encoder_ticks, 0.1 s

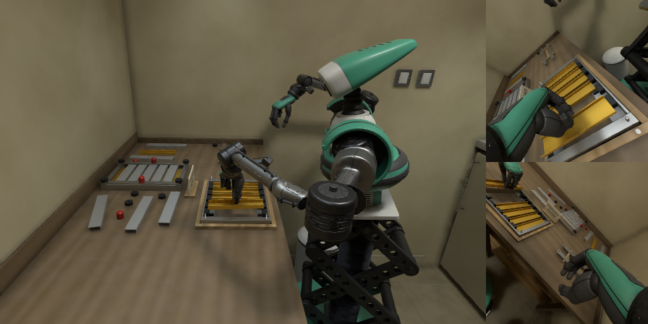R joints 96 115 -60 140 113 -69 -1, 328 -308 196, 0 0 -100, 87 49 0, 15, tips 15 32 124, 24 62 125, 6 62 125, -10 41 66, -22 39 60. L joints 79 81 -68 125 109 -63 -36, 398 200 71, -1 1 -100, -26 97 1, 0, tips 15 -41 124, 23 -54 125, 7 -54 125, -10 -42 56, -22 -42 51. Torso joints 212. Base. Camera 176 1074 573, 21 -90 -38, -97 -24 3
3146,3357,1368,3639,3335,1261,2041,15,15,32,124,24,62,125,6,62,125,-10,41,66,-22,39,60,2944,2970,1270,3467,3293,1335,1633,0,15,-41,124,23,-54,125,7,-54,125,-10,-42,56,-22,-42,51,212,0,0,2048

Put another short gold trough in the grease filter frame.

3146,3357,1368,3639,3335,1261,2041,15,15,32,124,24,62,125,6,62,125,-10,41,66,-21,39,59,2939,2971,1267,3471,3283,1343,1633,0,16,-53,119,22,-48,123,6,-49,122,-11,-42,56,-21,-41,52,212,0,0,2048
